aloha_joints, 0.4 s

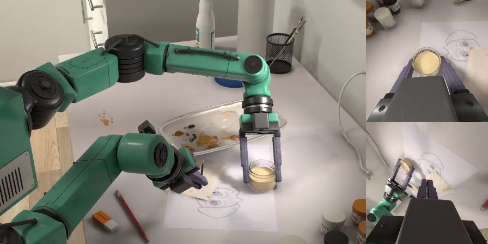R joints 86 -5 -88 92 75 -49 145, 379 308 84, 6 70 -71, -68 -49 -54, 3. L joints 51 88 -51 72 133 -77 -78, 449 459 24, 39 -59 -70, -84 -55 0, 58. Torso joints 566. Camera 827 -479 791, -44 72 -53, 86 52 -1
[0.886, 1.536, -0.896, 1.263, 2.320, -1.346, -1.370, 0.72, 1.508, -0.096, -1.529, 1.603, 1.314, -0.856, 2.535, 0.03, 0.566]

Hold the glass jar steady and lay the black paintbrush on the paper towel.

[0.886, 1.536, -0.896, 1.263, 2.320, -1.347, -1.370, 0.66, 1.449, -0.192, -1.485, 1.478, 1.437, -0.917, 2.653, 0.06, 0.566]
